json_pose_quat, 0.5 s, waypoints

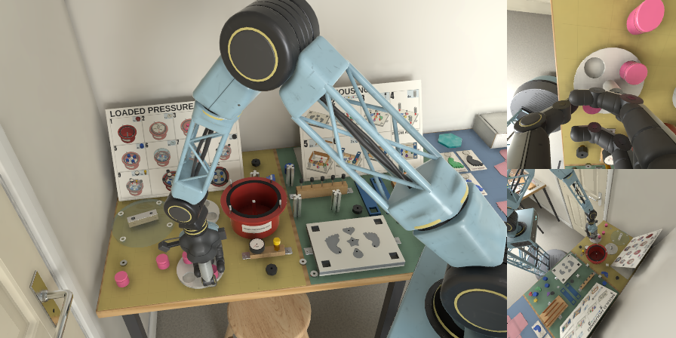R 654 6 36, -3 -11 -99, 65 -76 6, 45, tips 0 -35 176, 30 -20 143, 0 33 178, -30 -20 143. Camera 137 536 974, 43 -64 -64, -85 -53 -4
{"arm": {"position": [0.654, 0.006, 0.036], "rotation": [0.046, 0.938, 0.343, -0.035], "gripper": 0.045, "thumb": [0.000, -0.035, 0.176], "index": [0.030, -0.020, 0.143], "middle": [0.000, 0.033, 0.178], "ring": [-0.030, -0.020, 0.143]}}

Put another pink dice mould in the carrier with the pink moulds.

{"arm": {"position": [0.700, 0.008, 0.097], "rotation": [0.032, 0.910, 0.413, -0.001], "gripper": 0.044, "index": [0.030, -0.020, 0.144], "ring": [-0.030, -0.020, 0.142]}}
